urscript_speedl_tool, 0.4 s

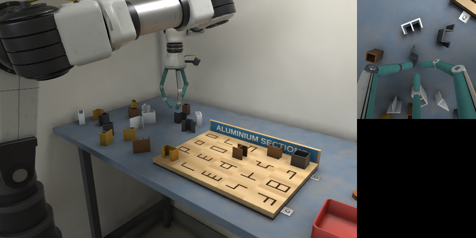R -17 341 1062, 0 100 0, -69 0 -72, 20, tips 0 -16 200, 15 8 200, -14 9 200. Base. Camera 1217, -1 35 94, 100 2 0

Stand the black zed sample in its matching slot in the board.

speedl(in_tool([-0.003, 0.002, 0.019, 0.00, 0.00, 0.00]), a=5)
rq_move(225)
set_thumb([0.000, 0.000, 0.000])
set_index([0.000, 0.000, 0.000])
set_middle([0.000, 0.000, 0.000])
set_base([0.000, 0.000, 0.000])
